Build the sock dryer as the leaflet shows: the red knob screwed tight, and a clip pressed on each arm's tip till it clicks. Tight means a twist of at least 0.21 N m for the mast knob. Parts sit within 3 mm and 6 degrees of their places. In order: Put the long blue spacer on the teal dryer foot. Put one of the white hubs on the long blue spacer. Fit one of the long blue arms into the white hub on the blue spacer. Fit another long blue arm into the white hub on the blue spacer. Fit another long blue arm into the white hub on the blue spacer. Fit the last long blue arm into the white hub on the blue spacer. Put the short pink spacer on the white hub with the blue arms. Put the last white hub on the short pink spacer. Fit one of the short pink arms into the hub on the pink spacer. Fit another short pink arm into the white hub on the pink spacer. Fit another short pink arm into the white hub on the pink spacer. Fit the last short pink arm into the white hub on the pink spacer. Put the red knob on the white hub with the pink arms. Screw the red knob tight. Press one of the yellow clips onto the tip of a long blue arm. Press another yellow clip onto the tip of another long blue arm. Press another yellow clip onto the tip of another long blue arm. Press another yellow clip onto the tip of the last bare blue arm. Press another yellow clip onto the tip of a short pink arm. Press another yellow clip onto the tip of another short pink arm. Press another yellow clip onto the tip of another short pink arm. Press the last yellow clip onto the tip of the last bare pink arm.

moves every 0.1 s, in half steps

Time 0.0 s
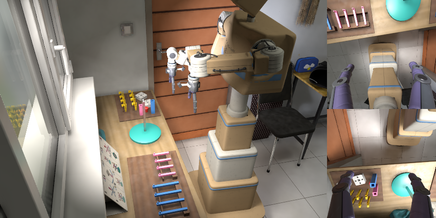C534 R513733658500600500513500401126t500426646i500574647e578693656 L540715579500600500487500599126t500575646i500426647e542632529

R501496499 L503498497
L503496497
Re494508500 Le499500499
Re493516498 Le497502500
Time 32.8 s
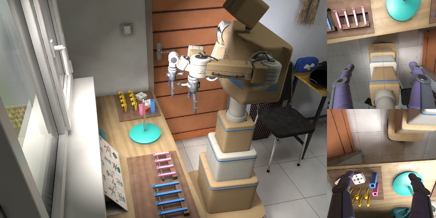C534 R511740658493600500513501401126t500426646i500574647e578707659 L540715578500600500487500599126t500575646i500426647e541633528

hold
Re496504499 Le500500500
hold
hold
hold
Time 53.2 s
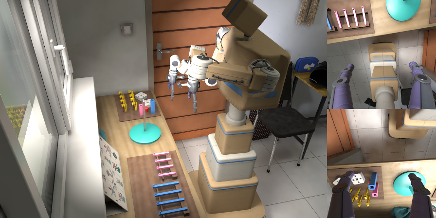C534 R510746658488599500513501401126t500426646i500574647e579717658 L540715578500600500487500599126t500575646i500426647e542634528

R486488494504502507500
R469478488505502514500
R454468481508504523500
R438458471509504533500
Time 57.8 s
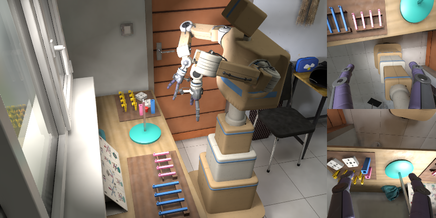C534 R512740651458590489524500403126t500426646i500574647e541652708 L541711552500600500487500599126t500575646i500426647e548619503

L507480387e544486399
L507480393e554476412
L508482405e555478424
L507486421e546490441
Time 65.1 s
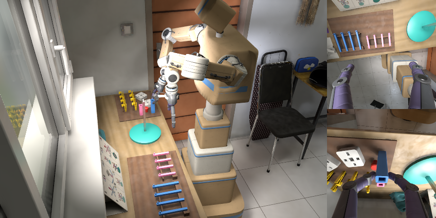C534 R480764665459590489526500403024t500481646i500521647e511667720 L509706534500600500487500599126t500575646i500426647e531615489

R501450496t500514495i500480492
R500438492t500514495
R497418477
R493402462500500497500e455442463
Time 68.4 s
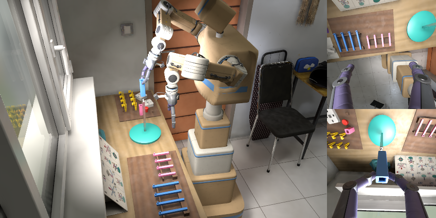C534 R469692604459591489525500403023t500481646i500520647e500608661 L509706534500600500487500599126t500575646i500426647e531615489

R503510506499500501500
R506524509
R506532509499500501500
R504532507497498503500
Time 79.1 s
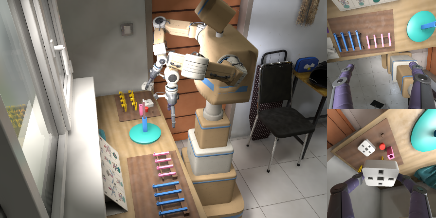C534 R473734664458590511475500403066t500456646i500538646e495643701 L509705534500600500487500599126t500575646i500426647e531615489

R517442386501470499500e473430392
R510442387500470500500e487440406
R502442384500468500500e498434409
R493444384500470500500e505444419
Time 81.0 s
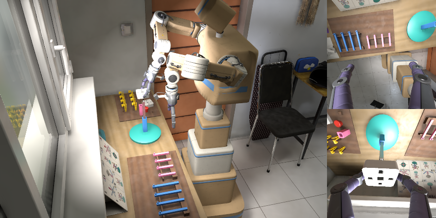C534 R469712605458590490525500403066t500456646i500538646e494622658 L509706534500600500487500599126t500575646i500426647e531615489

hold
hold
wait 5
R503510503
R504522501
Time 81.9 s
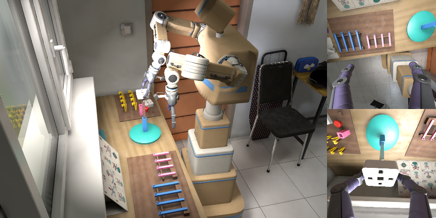C534 R469714605459590490525500403066t500456646i500538646e494623658 L509706534500600500487500599126t500575646i500426647e531615489

R506530500501500499500
R506530500
R504528501
R503526503
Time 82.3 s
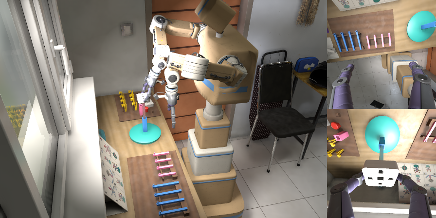C534 R469720604459591491525501403066t500456646i500538646e493628656 L509706534500600500487500599126t500575646i500426647e531615489

R503524503
R503524503
R501534501e497524491
R503548503e496534493
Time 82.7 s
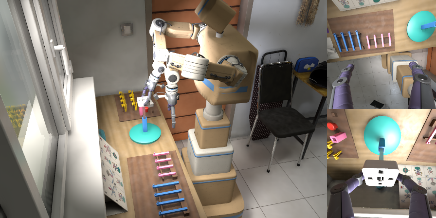C534 R469728604459591491525501403066t500456646i500538646e493632655 L509706534500600500487500599126t500575646i500426647e531615489

R503560503e496544493
R503568503e497552494
R503570503e499556490 Le499500501
R503570503e500556492
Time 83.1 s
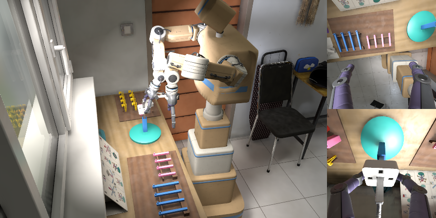C534 R469743604459591491525501403066t500456646i500538646e492642652 L509706534500600500487500599126t500575646i500426647e531615489

R503566503
R503556503
R503542503e501548507
R503524503
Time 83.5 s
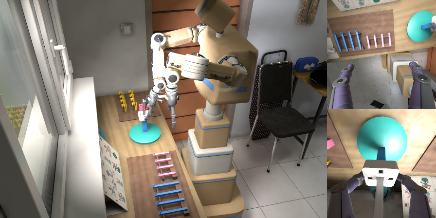C534 R469754604459591491525501403066t500456646i500538646e493653651 L509706534500600500487500599126t500575646i500426647e531615489

R503512503
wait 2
Rt500519498i500472494
R503496503t500507500i500490499
Rt500499500i500501500
Rt500497500i500503500
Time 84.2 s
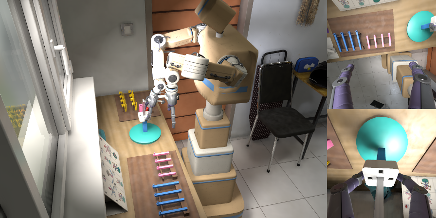C534 R469755604459591490525501403069t500454646i500540646e493655652 L509706534500600500487500599126t500575646i500426647e531615489

Rt500495500i500505500
R504492501t500488500i500514500
R508480503t500492500
R514468506t500497500i500508500
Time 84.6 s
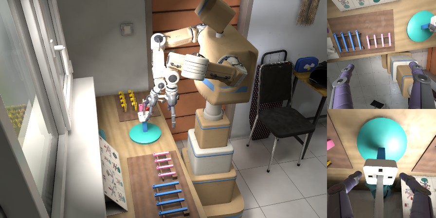C534 R470752605459591490525501403091t500445646i500552647e492654652 L509706534500600500487500599126t500575646i500426647e531615489

R523454509
R524444510
R522432523500500494500t500501500
R516428540503500489500
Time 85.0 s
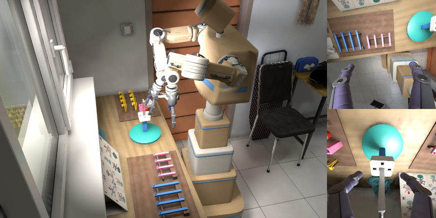C534 R475740608461592490525500403090t500446646i500553647e491646655 L509706534500600500487500599126t500575646i500426647e531615489

R508418562506500477500
R500418581507500470500e496428588
R490416593509500466500e503430598
R485422599510500465500e512438592
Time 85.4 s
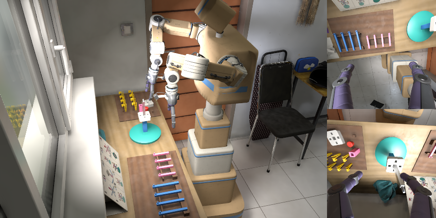C534 R475724624480598495526500403090t500447646i500553647e490632673 L509706534500600500487500599126t500575646i500426647e531615489

R480426597509500466500
R477430597507500470500
R476434587505500479500
R479444573503500486500
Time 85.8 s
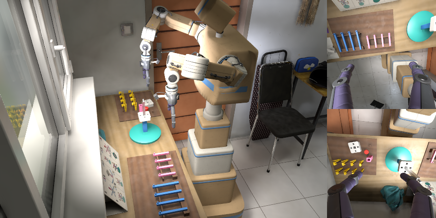C534 R470711643497600498526499403090t500447646i500553647e495623688 L509706534500600500487500599126t500575646i500426647e531615489

R484458555503500492500e515470519
R490472535e513470504
R496484515
hold
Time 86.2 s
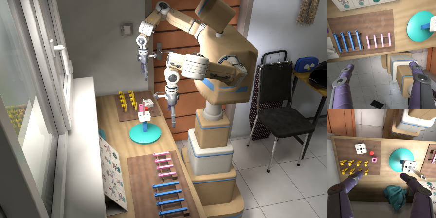C534 R468706649500600499526499403090t500447646i500553647e498617692 L509706534500600500487500599126t500575646i500426647e531615489

hold
R501498501
B501500499
B502498491
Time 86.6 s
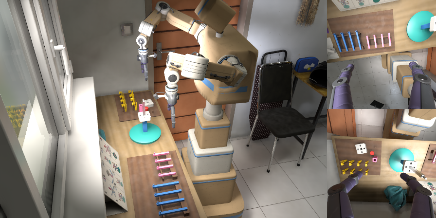C534 R468706650500600499525500403090t500447646i500553647e498617692 L509706534500600500487500599126t500575646i500426647e531615489

B505496475
B509494458
B513491444
B515489436
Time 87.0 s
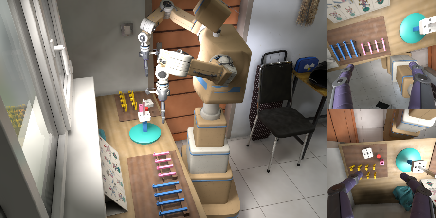C534 R470706666500600500513500401090t500447646i500553647e504617702 L496706546500600500500500600126t500575646i500426647e515615497

R503498503 B515489431
B514490433
R507496499500500500500 B513491441
B511492453
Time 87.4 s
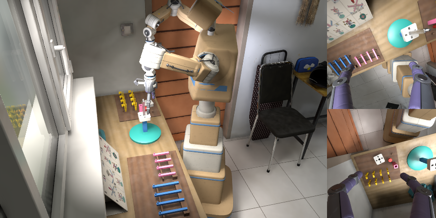C534 R478706688500600499494499400090t500447646i500553647e517617718 L481706565500600500518500598126t500575646i500426647e490615514

B507495470
hold
hold
hold
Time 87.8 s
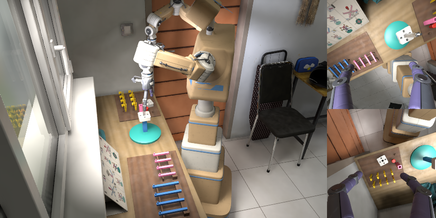C534 R479706692500600499491499400090t500447646i500553647e522617722 L478706569500600500521500598126t500575646i500426647e484615520

hold
hold
hold
hold
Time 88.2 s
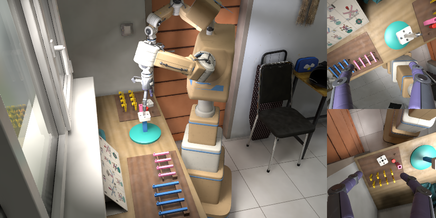C534 R479706692500600499491499400090t500447646i500553647e521617721 L478706569500600500521500598126t500575646i500426647e484615520

hold
L504508487500496500500t500492500i500508500
L507522473500492497500t500488500i500512500
L512538455500486494500t500489500i500511500
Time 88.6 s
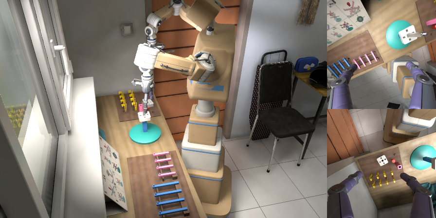C534 R479706692500600499491499400090t500447646i500553647e521617721 L479709566501600500518500598113t500565646i500436647e484617518

L518550438499482493500t500491500i500511500
L524560421499480493500t500494500i500511500
L529566413499480493500t500495500i500511500
L535568407499480493500t500495500i500511500
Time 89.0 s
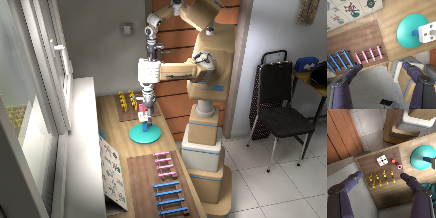C534 R479706692500600499491499400090t500447646i500553647e521617721 L484722549507600500503500600092t500557646i500448647e487627504

L538568404500482494500t500493500i500511500
L541564404500484494500t500492500i500511500
L544562407499486496500t500492500i500511500
L546560407499486496500t500492500i500512500
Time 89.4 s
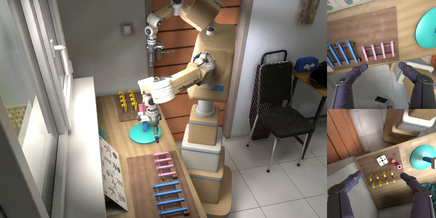C534 R479706691500600499491499400090t500447646i500553647e521617721 L492737529512599501492500600070t500547646i500461647e500639487

Re496502496 L548558406500488497500t500492500i500512500e591554439
L548556406499492499500t500492500i500512500e595548452
L549554404499492499500t500491500i500512500
L552554405499492499500t500488500i500506500
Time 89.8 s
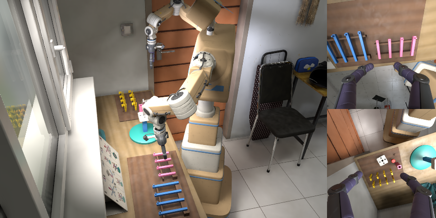C534 R479706691500600500491499400090t500447646i500553647e521617721 L501749509514599503485499599045t500536647i500475647e519649476

L552552407500494500500t500488500i500505500
L554552406500496500500t500488500
L555550405500496500500t500492498i500514496e541494488
L552548405t500496500i500501500e524490493
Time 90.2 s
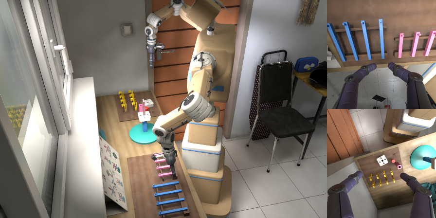C534 R479706691500600499491499400090t500447646i500553647e521617721 L512760488515599504481499598023t500523646i500484645e532649472

L551546406497498500500i500498500e509492497
L546540416e496498499
L541534430499498501500e490502501
L529524449e487508501
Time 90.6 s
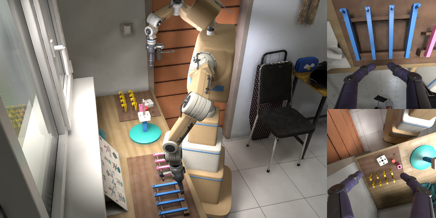C534 R479706691500600500491500400090t500447646i500553647e521617721 L521769472516599503480500598027t500523646i500479646e533648472

L520516466e490508501
L512506483e493506501
hold
L501496501500498500500
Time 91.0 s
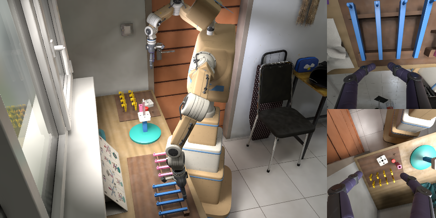C534 R479706691500600500491500400090t500447646i500553647e521617721 L522771468515599503480500598028t500523646i500479646e531649472

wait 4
L503496503
hold
L503496503
L503496503
hold
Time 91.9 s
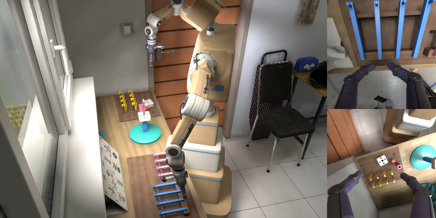C534 R479706691500600500491500400090t500447646i500553647e521617721 L522771469515599504479500598028t500523646i500479646e532649472

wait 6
L500508500
L500520497
L500532497
L501538499499502501500
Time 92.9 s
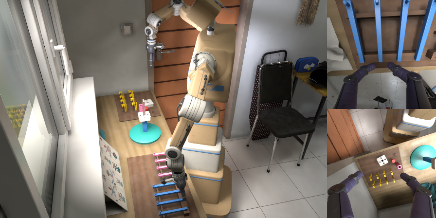C534 R479706691500600500491500400090t500447646i500553647e521617721 L522775468516599504479500598028t500523646i500479646e528652473

L500534500
L503524500
L501510501
L503502503
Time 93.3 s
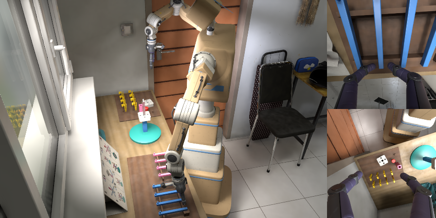C534 R479706691500600500491500400090t500447646i500553647e521617721 L522781468515599503480500598028t500523646i500479646e524657475

hold
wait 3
L503496500
L501496499
hold
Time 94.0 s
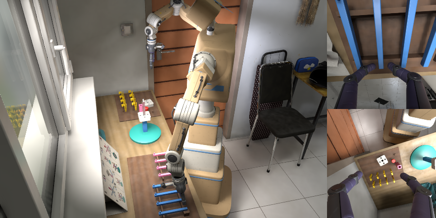C534 R479706691500600500491500400090t500447646i500553647e521617721 L522781468515599503480500598028t500523646i500479646e524657475

hold
hold
Lt500494499i500505500
hold
Lt500494500
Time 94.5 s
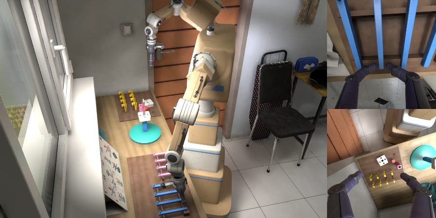C534 R479706691500600500491500400090t500447646i500553647e521617721 L522781468515599503480500598019t500518646i500482646e524657475

Lt500495500i500505500
Lt500496500i500505500
Lt500495500i500505500
Lt500495500i500505500
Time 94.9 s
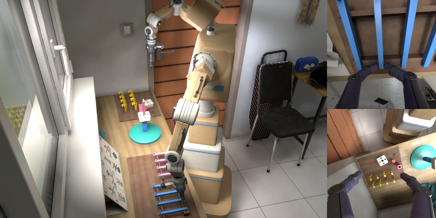C534 R479706691500600500491500400090t500447646i500553647e521617721 L522781468515599503480500598010t500513646i500487647e524657475

Lt500495498i500508497
Lt500484491i500526486
Lt500473483i500540472
Lt500470480i500543468
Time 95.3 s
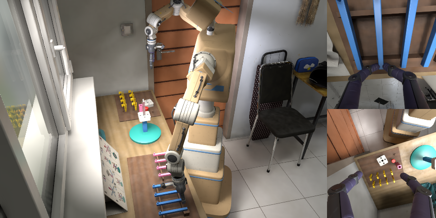C534 R479706691500600500491500400090t500447646i500553647e521617721 L522781468515599503480500598005t500510645i500489646e524657475

Lt500471481
Lt500471482
hold
L501490501
L503480503
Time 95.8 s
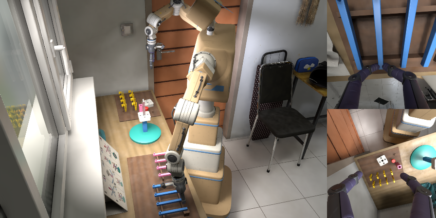C534 R479706691500600500491500400090t500447646i500553647e521617721 L522781467515599503480500598005t500510644i500488646e524656475

L503470503
L501466501
L501466501
L501464501
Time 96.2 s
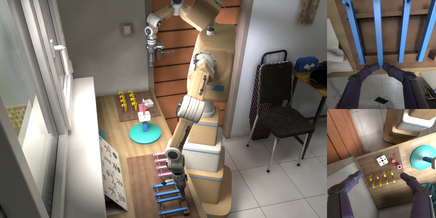C534 R479706691500600500491500400090t500447646i500553647e521617721 L522775468515599503480500598005t500510644i500488646e528652473

L500464506
L497464511
L487464527
L472462552
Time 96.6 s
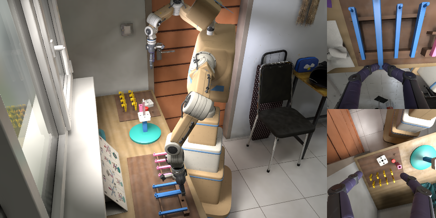C534 R479706691500600500491500400090t500447646i500553647e521617721 L521768470515599503480500598005t500510644i500488646e534647472

L461460574500498500500
L451458590
L445458601
L443458605
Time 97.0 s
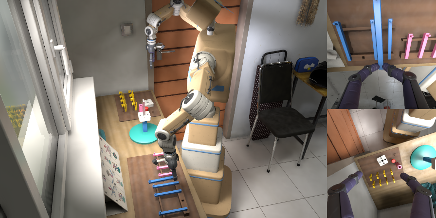C534 R479706691500600500491500400090t500447646i500553647e521617721 L511759488514599503479500598005t500510644i500488646e532647472

L445462604
L445464604
L443466605500500500500
L442466607
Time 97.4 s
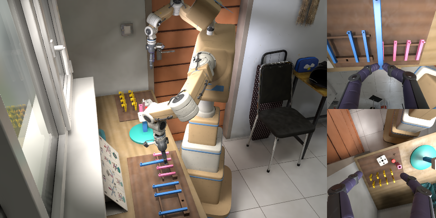C534 R479706691500600500491500400090t500447646i500553647e521617721 L499752510514599503479500598005t500510644i500488646e519652476

L445468604
L446470608499498501500
L446472608e400502569
L446472611e394482586
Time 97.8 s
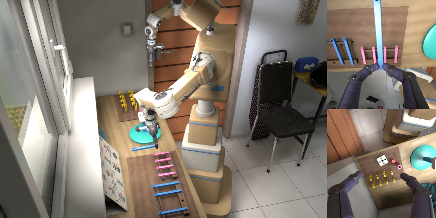C534 R479706691500600500491500400090t500447646i500553647e521617721 L487746532513599502478501598005t500510644i500488646e500655488

L445472610e398466599
L448476607499498501500e412462605
L448476610e422468609
L450480610e436472612
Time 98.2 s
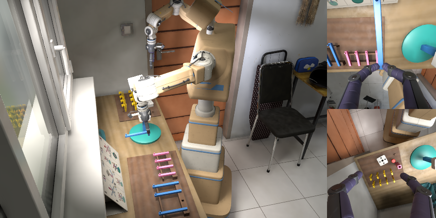C534 R479706691500600500491500400090t500447646i500553647e521617721 L476742554513599501477502597005t500510644i500488646e481648509

L453482610499500501500e450478615
L453484613499498504500e459486618
L460494614499498504500
L464494618499498504500t500472483i500543468
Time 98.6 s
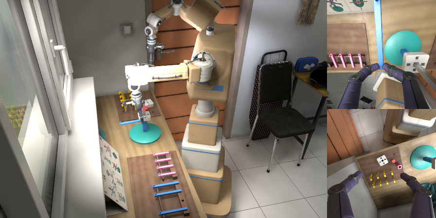C534 R479706692500600500491500400090t500447646i500553647e521617721 L466739578512599500476503597005t500510644i500488646e473645534

L475502609499498504500
L483506597
L491508576500500503500
L496506554500500503500
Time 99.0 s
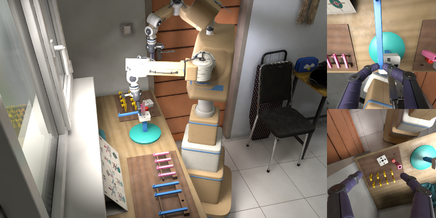C534 R479706692500600499491499400090t500447646i500553647e521617721 L461741599511599498476504597005t500510644i500488646e474647556

L500504528
L501500510
hold
hold
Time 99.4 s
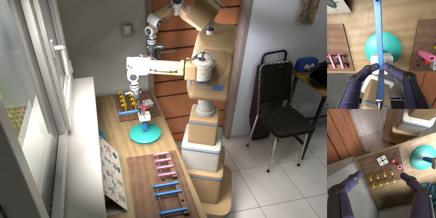C534 R479706692500600499491499400090t500447646i500553647e521617721 L461741603510599498475504597005t500510644i500488646e474648560

L503498497
hold
L504500496
hold
L503498494
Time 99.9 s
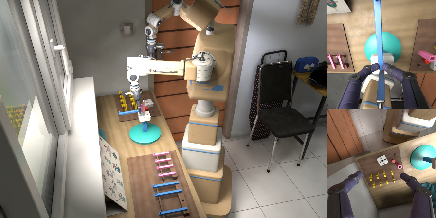C534 R479706692500600499491499400090t500447646i500553647e521617721 L461742603510599499475504597005t500510644i500488646e474648560

hold
hold
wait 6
L504502501499500501500
L506506503
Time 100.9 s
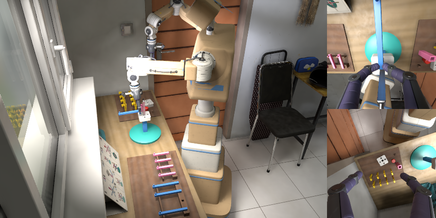C534 R479706692500600499491499400090t500447646i500553647e521617721 L461742603510600498475504597005t500510644i500488646e474648560

L506508503500500503500
L506508500
L504508499
L503508497t500473484i500544467
